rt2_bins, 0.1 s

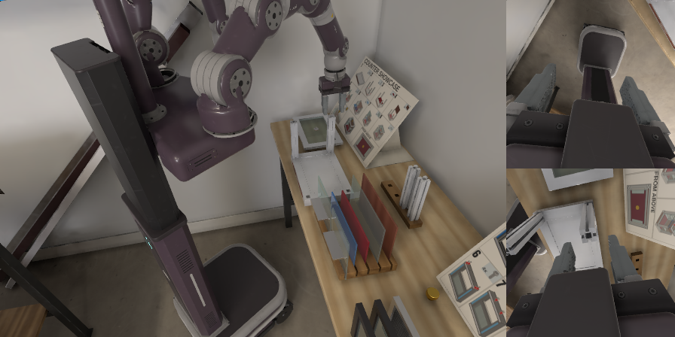R 539 -111 225, 1 0 -100, 83 -56 1, 50. L 288 133 323, 0 0 -100, 0 -100 0, 94. Base. Camera -268 -742 813, 43 64 -64, 76 -63 -12

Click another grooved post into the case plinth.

0 125 111 129 128 128 128 120 128 128 128 128 128 128 0 128 128 128
